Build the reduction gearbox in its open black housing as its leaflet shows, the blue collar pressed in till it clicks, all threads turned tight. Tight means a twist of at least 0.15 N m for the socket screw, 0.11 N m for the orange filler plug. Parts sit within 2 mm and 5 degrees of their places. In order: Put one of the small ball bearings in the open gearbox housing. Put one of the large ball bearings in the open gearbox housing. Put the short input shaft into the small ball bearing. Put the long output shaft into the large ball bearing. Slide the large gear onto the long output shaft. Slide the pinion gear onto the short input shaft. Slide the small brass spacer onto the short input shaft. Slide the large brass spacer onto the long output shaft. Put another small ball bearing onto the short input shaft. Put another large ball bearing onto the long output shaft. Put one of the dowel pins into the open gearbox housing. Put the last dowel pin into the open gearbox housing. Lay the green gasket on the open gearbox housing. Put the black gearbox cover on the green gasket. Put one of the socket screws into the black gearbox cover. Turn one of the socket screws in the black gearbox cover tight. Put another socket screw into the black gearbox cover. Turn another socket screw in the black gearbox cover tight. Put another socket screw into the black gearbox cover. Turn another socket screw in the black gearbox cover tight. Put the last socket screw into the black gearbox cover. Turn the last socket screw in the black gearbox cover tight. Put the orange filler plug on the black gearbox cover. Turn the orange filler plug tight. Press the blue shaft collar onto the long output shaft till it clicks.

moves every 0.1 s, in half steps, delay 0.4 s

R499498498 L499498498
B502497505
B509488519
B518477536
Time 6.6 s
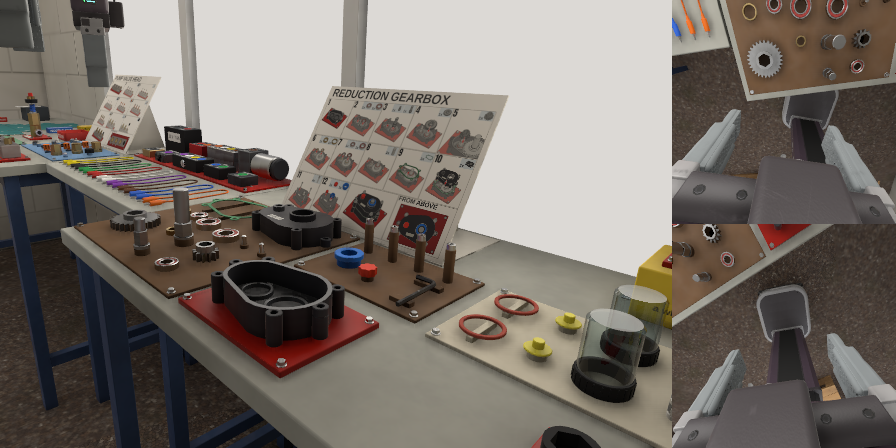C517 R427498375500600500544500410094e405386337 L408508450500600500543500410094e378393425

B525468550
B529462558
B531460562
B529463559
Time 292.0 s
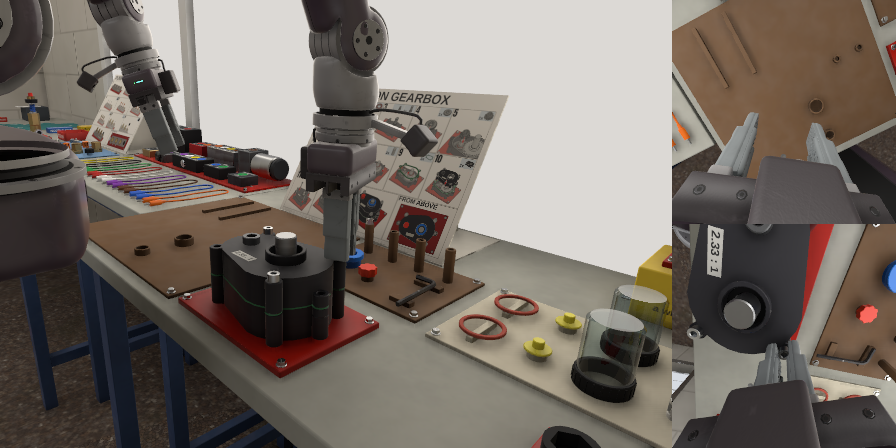C517 R506552381499600500555500583012e477434362 L433534460529595504512500401057e390424424

R501498502500618500500
R501498502500616500500
R502498503500618500500
R504498502500618500500
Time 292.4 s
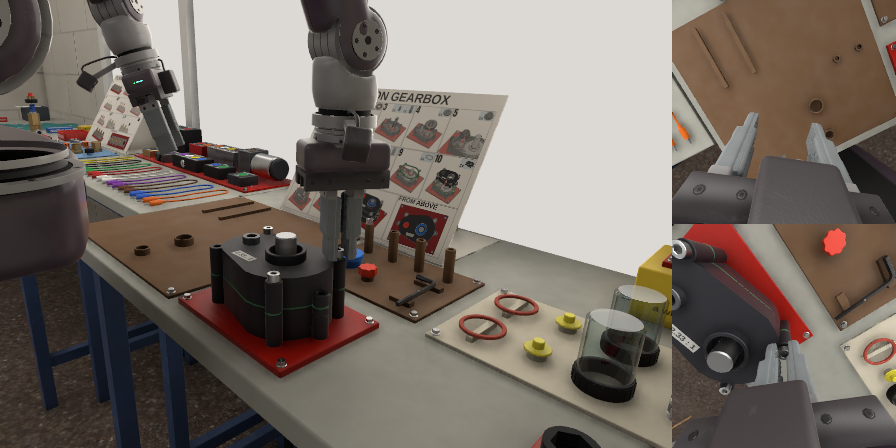C517 R505552381499600500600501509012e477434362 L433534460529595504512500401057e390424424

R504498502500616500500
R504500502499618498500
R504500499499616498500
R504500499500616497500
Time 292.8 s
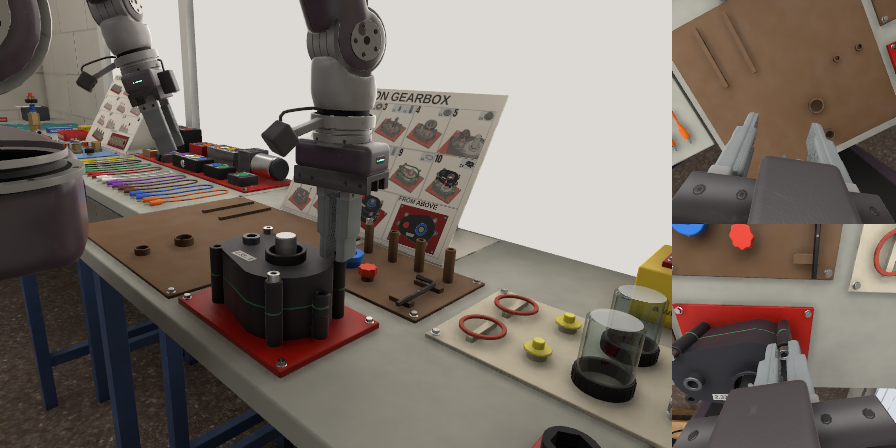C517 R505552381499600500569501428012e477434362 L433534460530595504512500401057e390424424

R504498499499618498500
R506498498499618498500
R505500497499618498500
R505500497499618498500
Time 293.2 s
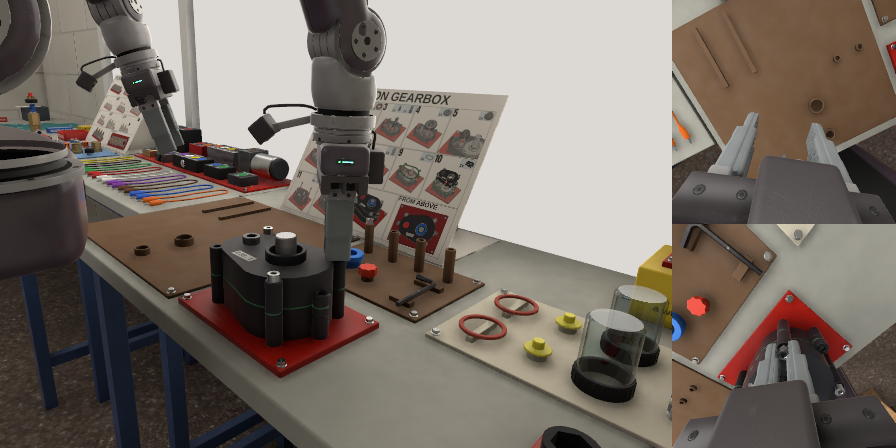C517 R505552382498600500487500401012e477434362 L433534460530595504512500401057e390424424

R504500495499616498500
R502500496499616498500
R502500496499616498500
R501500494497616500500
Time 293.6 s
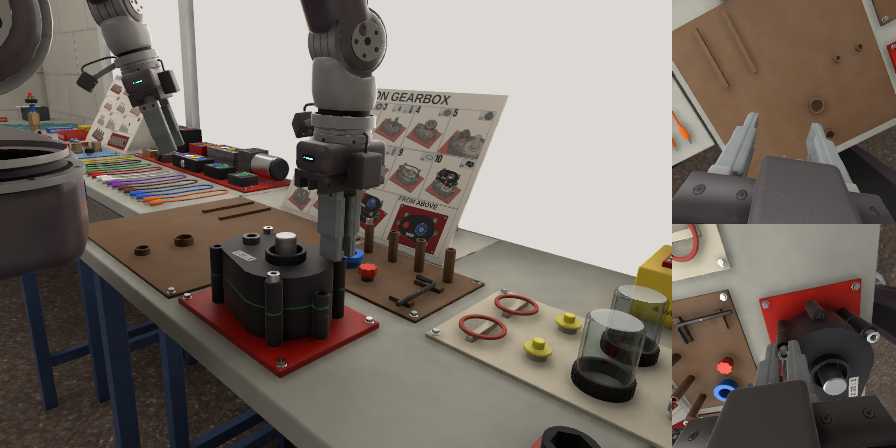C517 R505552382498600500414499449012e478434362 L433534460530595504512500401057e390424424

R501500494497608500500
R499498496499566498500
R499498496500524500500
hold
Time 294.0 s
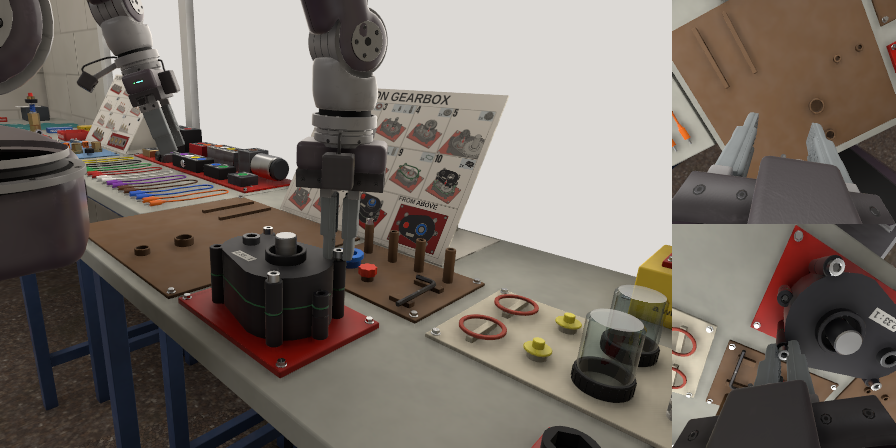C517 R505552382499600501406499535012e478434362 L433534460529595504512500401057e390424424

hold
R499498496500448500510
R499498496500398500500
R499498496500382500500
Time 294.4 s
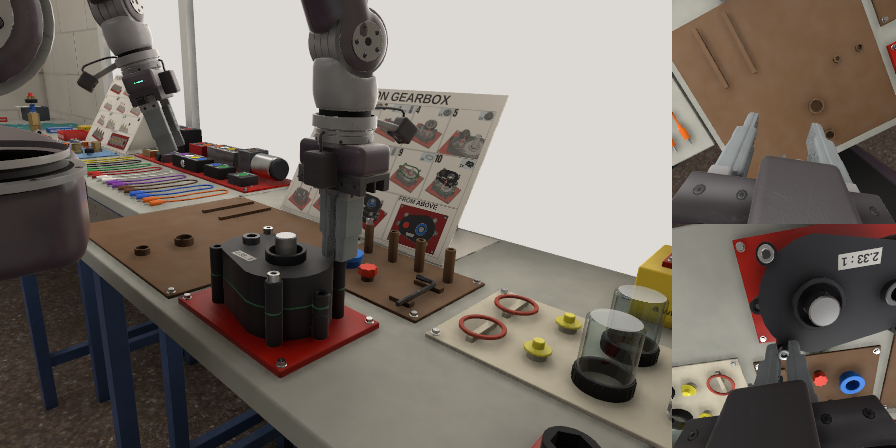C517 R506552382499600501428499570012e477434362 L433534460529595504512500401057e390424424

R499498496500382500500
R501500494502380499500
R501500494502380499500
R500498497500382500500
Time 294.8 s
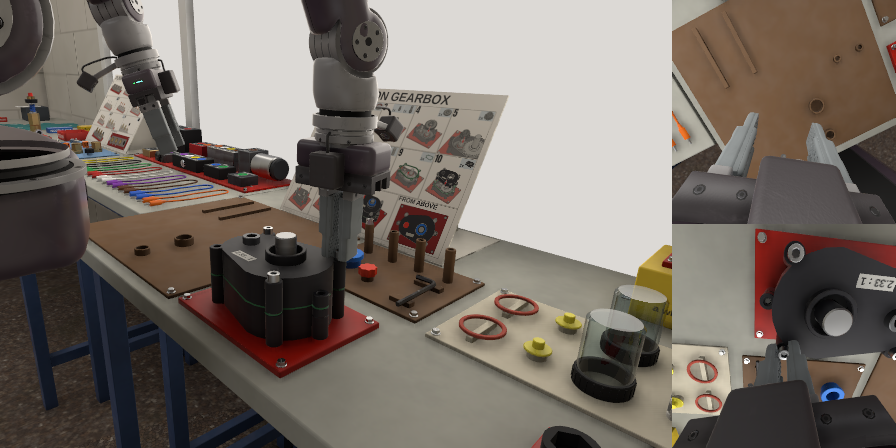C517 R505552382499600500404499529012e477434362 L433534460529595504512500401057e390424424

R500498500500382500500
R497498500500382500500
R497498500500382500500
R499498498500384500500
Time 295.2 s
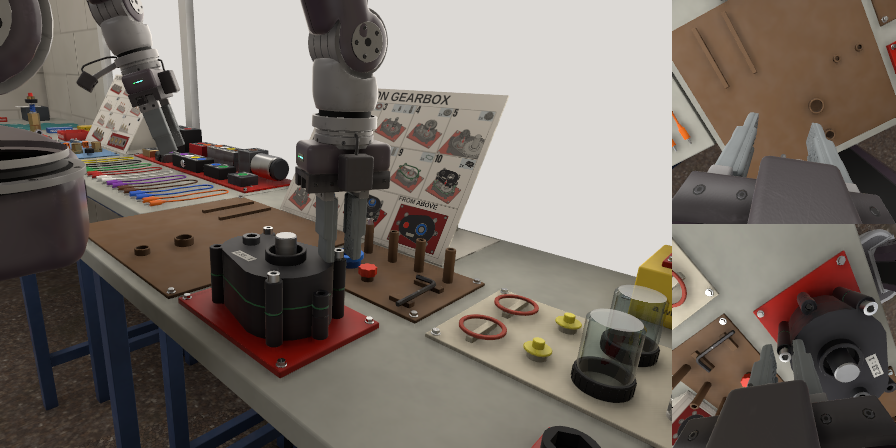C517 R506553381499600500418500443022e477434362 L433534460529595504512500401057e390424424

R499498498502384499500
R499498498503382500500
R499500498500382500500
R499500498500382500500
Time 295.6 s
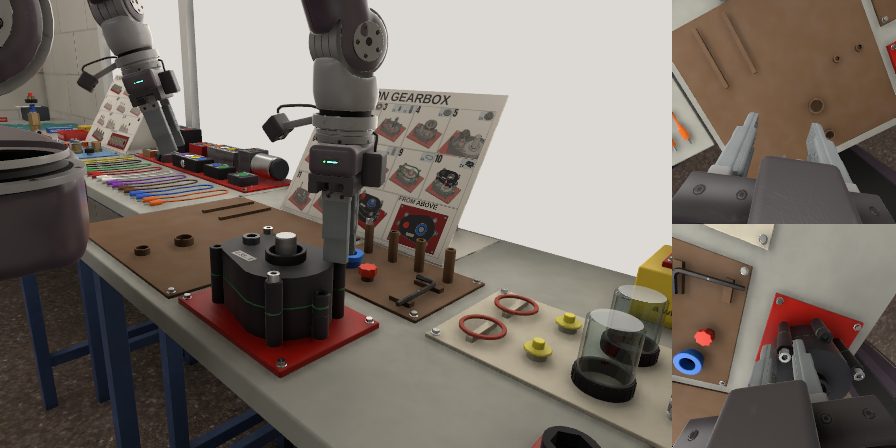C517 R506552382499600500494500400022e477434362 L433534460529595504512500401057e390424424

R497498500500382500500
R497498500502382499500
R499498498502384499500
R498498497500382500500
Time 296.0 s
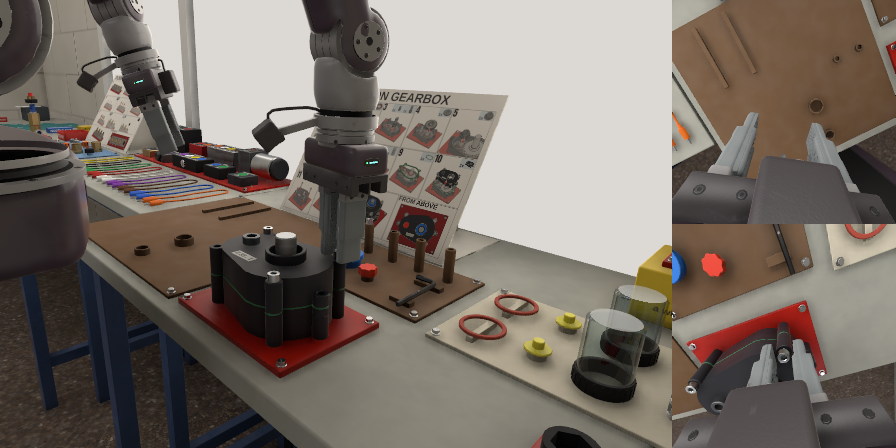C517 R506553382499600500574501433022e477434362 L433534460529595504512500401057e390424424

R499498498500384500500
R499498498502384499500
R499498498502382499500
R499498498500384500500
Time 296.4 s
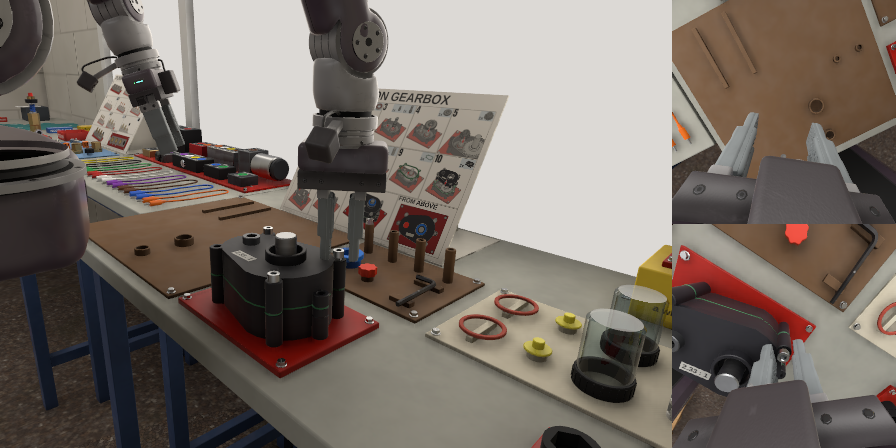C517 R506552382499600500599501517022e477434362 L433534460529595504512500401057e390424424

R497500500500384500500
R497500500502384499500
R499498498502392499500
R499498498500432500500
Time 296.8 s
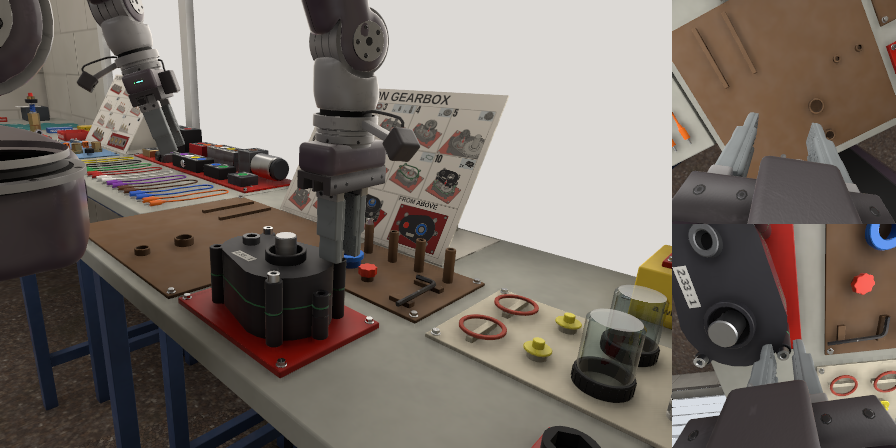C517 R506552381499600500548500587022e477434362 L433534460529595504512500401057e390424424

R499498498
hold
hold
R499498498500550500478
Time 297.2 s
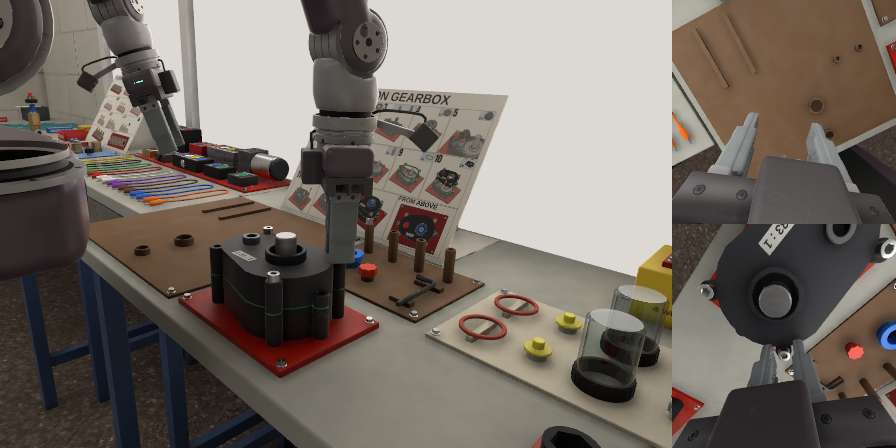C517 R506553381499600500470500595022e477434362 L433534460529595504512500401057e390424424

R499498498500600500500
R499498498500616500500
R499498498500616500500
R497498500499618498500
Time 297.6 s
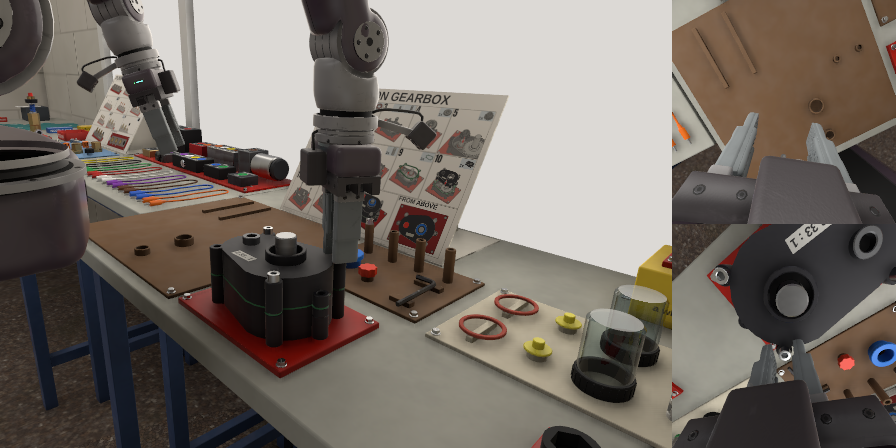C517 R506553381499600500470500595021e477434362 L433534460529595504512500401057e390424424

R498498501499618498500
R498498501500618500500
R498498501500616500500
R501498502500616500500
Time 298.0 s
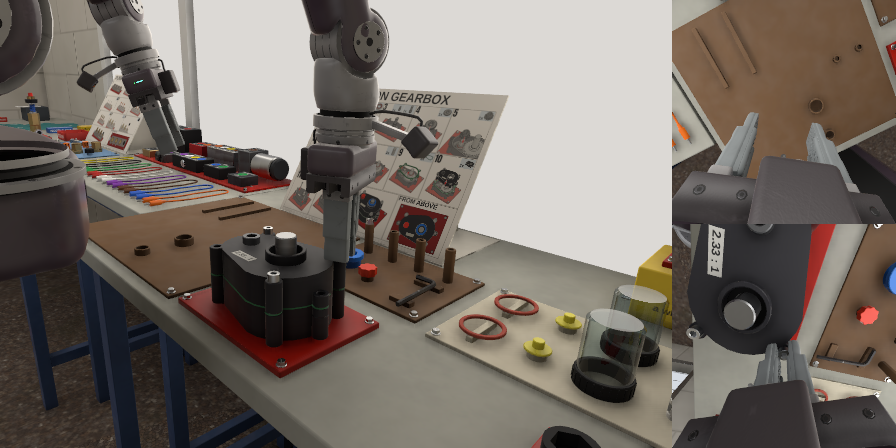C517 R506553381499600500555500584012e477434362 L433534460529595504512500401057e390424424

R501498502500618500500
R501498502500616500500
R501498502500618500500
R503498500500616500500
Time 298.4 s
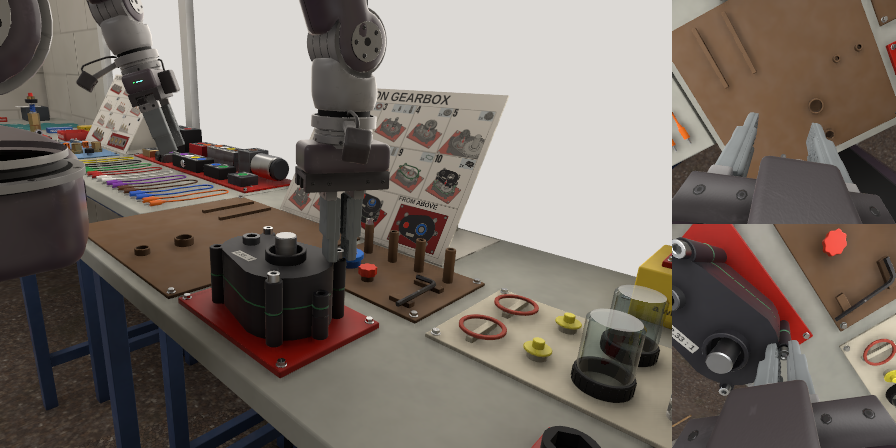C517 R505553381499600500600501510012e477434362 L433534460529595504512500401057e390424424

R503498500500618500500
R503498500499618498500
R504498499499618498500
R504498499500616497500
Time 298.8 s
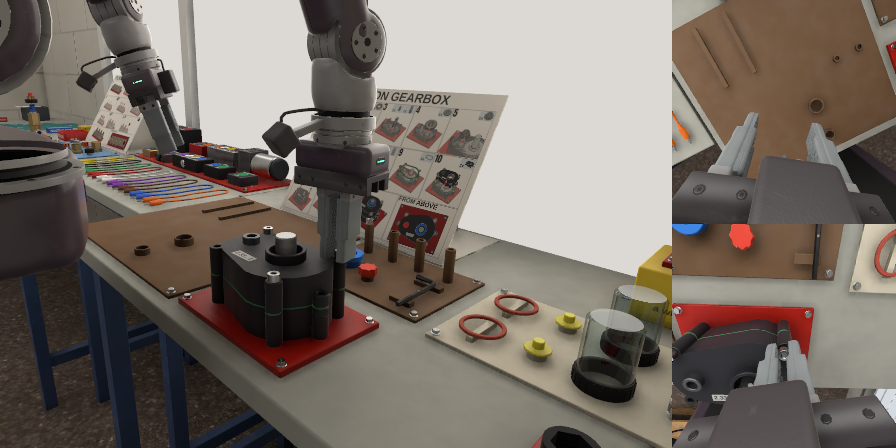C517 R505553381499600500570501428012e477434362 L433534460529595504512500401057e390424424

R504498499500616497500
R503498498499616498500
R503498498499616498500
R503496498499618498500
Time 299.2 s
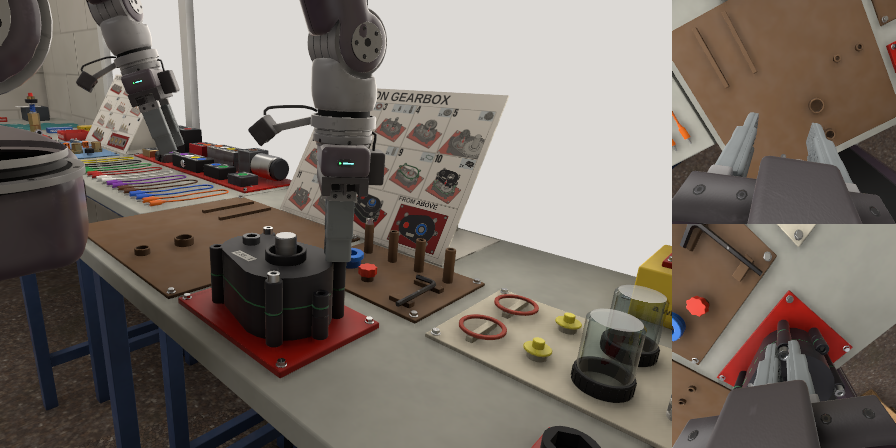C517 R505553382498600500487500401012e477434362 L433534460530595504512500401057e390424424

R502496496499618498500
R502496496499618498500
R502496496499618498500
R502496496500616500500
